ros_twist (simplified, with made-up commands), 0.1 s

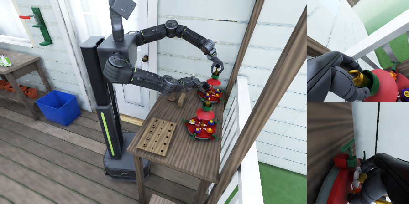R 652 154 49, 70 -12 -70, 23 97 5, 44, tips 9 13 104, 14 69 105, 3 69 105, -10 70 102, -23 71 92. L 688 138 230, -1 -1 -100, -100 2 1, 34, tips 13 -17 104, 20 -62 105, 6 -64 105, -8 -35 50, -18 -33 45. Base. Camera 318 -921 774, -6 78 -62, 100 7 0

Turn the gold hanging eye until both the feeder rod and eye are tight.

right_twist: {linear: {x: 0.000, y: 0.000, z: 0.000}, angular: {x: 0.00, y: 0.00, z: 0.00}}
right_gripper: {position: 0.046}
right_thumb: {thumb_x: 0.000, thumb_y: 0.000, thumb_z: 0.000}
right_index: {index_x: 0.000, index_y: 0.000, index_z: 0.000}
right_middle: {middle_x: 0.000, middle_y: 0.000, middle_z: 0.000}
right_ring: {ring_x: 0.000, ring_y: 0.000, ring_z: 0.000}
right_little: {little_x: 0.000, little_y: 0.000, little_z: 0.000}
left_twist: {linear: {x: 0.000, y: 0.000, z: 0.000}, angular: {x: 0.04, y: 0.01, z: 1.97}}
left_gripper: {position: 0.036}
left_thumb: {thumb_x: 0.000, thumb_y: 0.000, thumb_z: 0.000}
left_index: {index_x: 0.000, index_y: 0.000, index_z: 0.000}
left_middle: {middle_x: 0.000, middle_y: 0.000, middle_z: 0.000}
left_ring: {ring_x: 0.000, ring_y: 0.000, ring_z: 0.000}
left_little: {little_x: 0.004, little_y: -0.012, little_z: 0.020}
cmd_vel: {linear: {x: 0.000, y: 0.000}, angular: {z: 0.00}}
